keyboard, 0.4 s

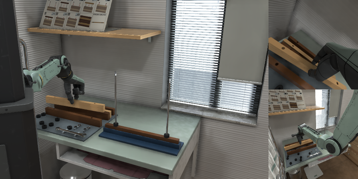R -318 497 1313, 0 100 1, 39 -1 92, 3, tips 19 41 148, 21 74 150, 9 52 82, -13 49 73. Base. Camera 1342, 0 31 95, 100 -1 0

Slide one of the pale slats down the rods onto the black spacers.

> d47 r68 s39 q6 x3 middle 0 0 -3 ring 0 1 -3
